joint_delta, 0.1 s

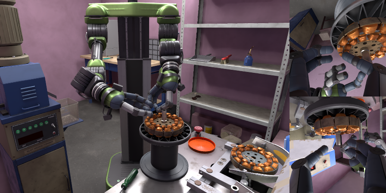R joints -6 52 55 54 -55 -158, 802 62 222, -3 93 -37, -100 -4 -1, 44, tips 0 -31 146, 12 30 147, -12 30 146. L joints -7 42 92 -3 -87 -139, 740 92 192, 19 -40 -90, 91 42 0, 18, tips 0 18 129, 12 -17 131, -12 -17 131. Torso joints 596. Camera 1413 36 480, -94 3 -33, 3 100 0

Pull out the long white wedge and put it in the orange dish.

R500500500500500500501t500500500i500501500m500500500 L500500500500500500491t500495500i500505500m500505500
